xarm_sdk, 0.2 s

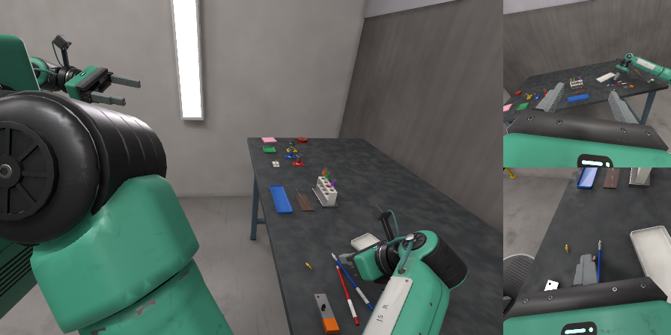R 342 -616 68, 61 36 -71, 53 -84 3, 0. L 514 -31 398, 8 -99 -15, -95 -3 -32, 83. Camera -98 -409 517, 89 7 -45, 10 -99 5
right.set_servo_cartesian([341.9, -616.3, 67.8, 177.5, -44.6, 34.1])
right.set_gripper_position(0)
left.set_servo_cartesian([513.5, -31.1, 397.9, -114.9, -69.5, -152.0])
left.set_gripper_position(641)

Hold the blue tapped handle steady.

right.set_servo_cartesian([332.7, -628.9, 61.6, 178.6, -43.7, 28.8])
right.set_gripper_position(131)
left.set_servo_cartesian([513.4, -30.8, 398.1, -114.9, -69.5, -152.0])
